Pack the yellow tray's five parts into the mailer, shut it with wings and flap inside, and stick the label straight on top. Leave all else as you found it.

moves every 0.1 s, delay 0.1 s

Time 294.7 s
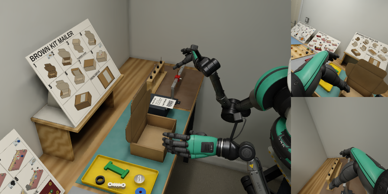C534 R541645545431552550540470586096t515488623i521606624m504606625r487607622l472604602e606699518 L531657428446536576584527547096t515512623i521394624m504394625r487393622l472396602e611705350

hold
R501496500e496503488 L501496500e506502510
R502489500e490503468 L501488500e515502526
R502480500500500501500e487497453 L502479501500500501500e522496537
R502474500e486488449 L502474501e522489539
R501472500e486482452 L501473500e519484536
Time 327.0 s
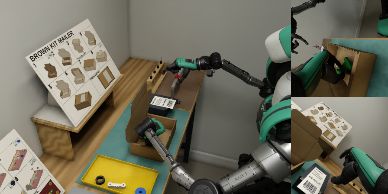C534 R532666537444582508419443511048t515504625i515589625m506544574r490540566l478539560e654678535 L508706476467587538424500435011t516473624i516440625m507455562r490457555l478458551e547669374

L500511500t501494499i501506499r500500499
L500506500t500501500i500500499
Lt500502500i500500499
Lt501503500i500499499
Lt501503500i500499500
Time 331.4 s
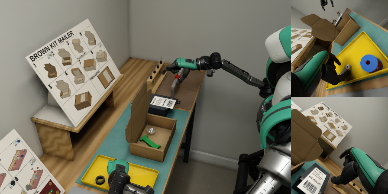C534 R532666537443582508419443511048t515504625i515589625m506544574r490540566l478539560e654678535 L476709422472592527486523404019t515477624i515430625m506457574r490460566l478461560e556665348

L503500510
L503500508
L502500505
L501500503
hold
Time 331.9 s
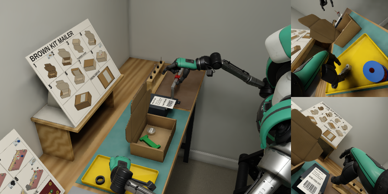C534 R532666537443582508419443511048t515504625i515589625m506544574r490540566l478539560e654678535 L477709426472592527486523404019t515477624i515430625m506457574r490460566l478461560e556666349

hold
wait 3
L500497497499500500500
L500493495498499500500e498493493
L500491494494498500500
L500491493491496501500
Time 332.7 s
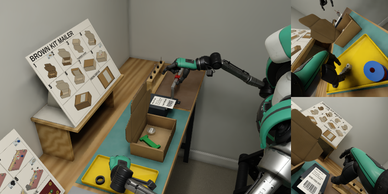C534 R532666537443582508419443511048t515504625i515589625m506544574r490540566l478539560e654678535 L477707425472593524486521403019t515476624i515430625m506457574r490460566l478461560e556665348

L500491495488495501500
L500494497487494500500
L500495499489495500500
L500497499492497500500
L500498499496498501500
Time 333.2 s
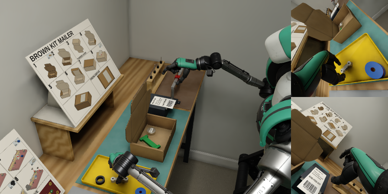C534 R532666537443582508419443511048t515504625i515589625m506544574r490540566l478539560e654678535 L477704423469595504495502400019t515476624i515430625m506457574r490460566l478461560e553660345

L500499500
L500500500500500500500
hold
hold
L504499498501498501500t500504500i500496500
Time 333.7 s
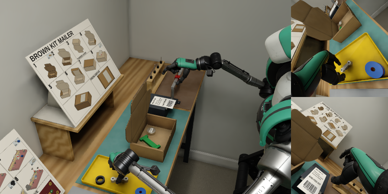C534 R532666537443582508419443511048t515504625i515589625m506544574r490540566l478539560e654678535 L477704422469595501496500400019t515476624i515430625m506457574r490460566l478461560e553659346

L508499496501495503500t500510500i500491500
L513499492502491505500t500510500i500490500
L518498491504488506500
L522498489505487507500
L523498488505486508500
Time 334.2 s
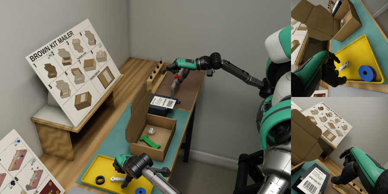C534 R532666537443582508419443511048t515504625i515589625m506544574r490540566l478539560e654678535 L482703420463593500507503400033t515486624i515420625m506456574r490460566l478461560e559657337

L523499488505486508500t500501500
L523499489505486508500
L522498491505486508500
L521498492505487507500
L516498494503490505500
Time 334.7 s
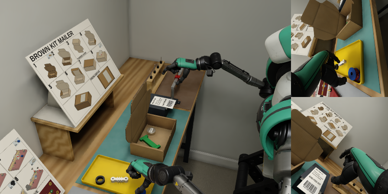C534 R532666537443582508419443511048t515504625i515589625m506544574r490540566l478539560e654678535 L494702413450586498532517407035t515488624i515419625m506456574r490460566l478461560e571648324

L511499495502493504500
hold
hold
hold
hold
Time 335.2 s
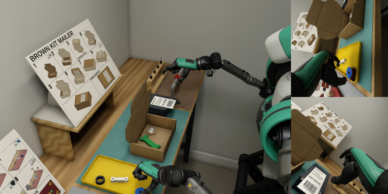C534 R532666537443582508419443511048t515504625i515589625m506544574r490540566l478539560e654678535 L497701412446584497538521410035t515488624i515419625m506456574r490460566l478461560e577649322

L501503500500499500500
L501507500
L500511500
L499512500
L499510501
